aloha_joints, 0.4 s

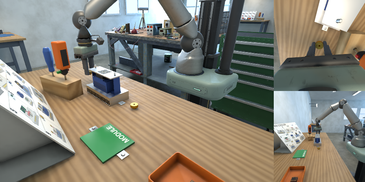R joints 32 31 7 96 -4 53 -137, 519 -243 71, 0 0 -100, 92 39 0, 27. Torso joints 502. Base. Camera 875 474 321, -61 -67 -42, -73 68 -2
[0.556, 0.536, 0.116, 1.680, -0.069, 0.930, -2.387, 0.24, 0.502, 0.000, 0.000, 0.000]

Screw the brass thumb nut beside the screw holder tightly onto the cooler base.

[0.600, 0.423, 0.284, 1.642, -0.126, 1.095, -2.872, 0.00, 0.502, 0.000, 0.000, 0.000]
